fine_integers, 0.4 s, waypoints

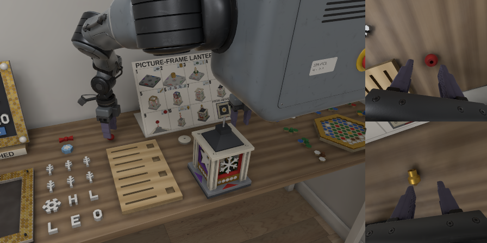R 436 -206 67, 0 0 -100, -11 -99 0, 44. L 592 277 49, 1 0 -100, 84 -55 1, 50. Base. Camera -415 420 749, 76 -34 -55, -40 -92 2
43579,-20561,6685,-31362,1791,28,4429,59216,27714,4915,27594,14974,113,4988,0,0,0

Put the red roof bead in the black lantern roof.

43449,-20561,6671,-31373,1663,16,4429,59063,27747,4871,27576,15037,31,4988,1452,0,0
